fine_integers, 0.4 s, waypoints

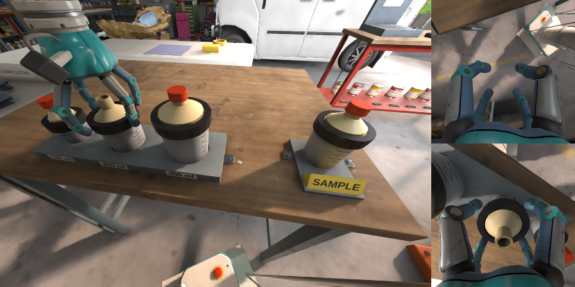R 435 69 93, 0 1 -100, 73 68 0, 92, tips 0 -52 123, 52 0 123, 0 53 123, -52 0 123. L 350 380 217, 0 0 -100, 0 -100 0, 58, tips 0 35 123, 35 0 123, 0 -36 123, -36 0 123. Base. Head -21 46. Camera 151 -29 250, 65 -25 -72, -36 -93 0
43525,6886,9336,-12499,-28746,-80,9161,0,-5227,12250,5242,0,12271,0,5274,12286,-5236,0,12278,34976,38039,21723,31389,-11,-27,5781,0,3549,12345,3532,0,12316,0,-3571,12309,-3561,0,12319,0,0,0,-3669,8038

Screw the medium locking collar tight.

43556,6873,9345,-12522,-28732,-78,6990,0,-3927,12250,3942,0,12271,0,3974,12286,-3936,0,12278,34917,38035,21642,31411,1,-15,5736,0,3545,12359,3509,0,12339,0,-3541,12349,-3591,0,12359,75,0,0,-3667,8033
